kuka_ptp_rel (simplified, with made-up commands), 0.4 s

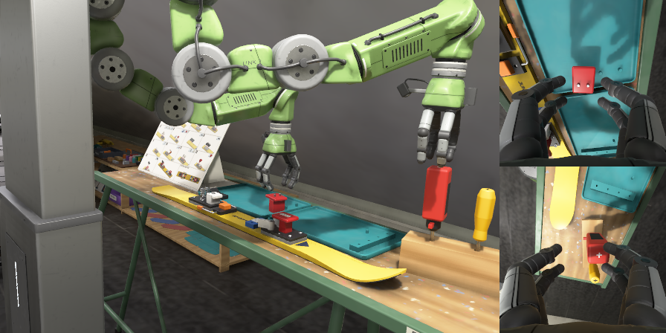R joints 34 5 81 27 116 153 66, 474 -465 1110, -2 2 -100, 96 27 -1, 61, tips 18 -38 146, 18 39 146, -18 39 146, -18 -39 146. L joints -22 8 39 55 134 129 -36, 525 15 945, 0 0 -100, 98 -21 0, 53, tips 18 35 146, 18 -34 146, -18 -33 147, -18 33 147. Torso joints 832. Base. Camera -359 -856 1249, 65 73 -20, 75 -66 4

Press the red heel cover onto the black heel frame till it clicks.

R: PTP_REL {A1 0.01, A2 -0.08, A3 0.08, A4 0.02, A5 -0.01, A6 0.02, A7 -0.03}
R: GRIP(61.5)
L: PTP_REL {A1 0.13, A2 1.42, A3 -4.72, A4 -0.56, A5 3.78, A6 -6.20, A7 3.64}
L: GRIP(52.1)
